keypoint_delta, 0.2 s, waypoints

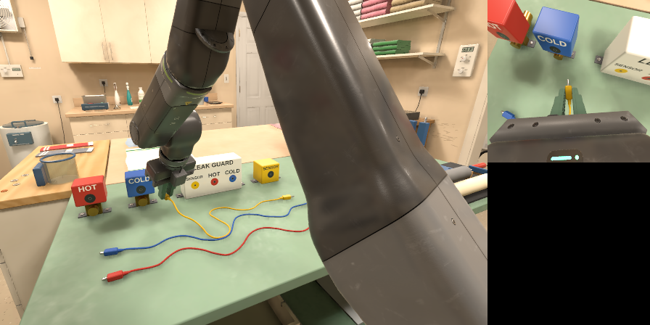R -211 301 617, -34 87 36, 70 -2 72, 13. Camera 1260, 0 33 94, 100 0 0

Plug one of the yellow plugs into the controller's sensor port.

R539502513521499523508500500
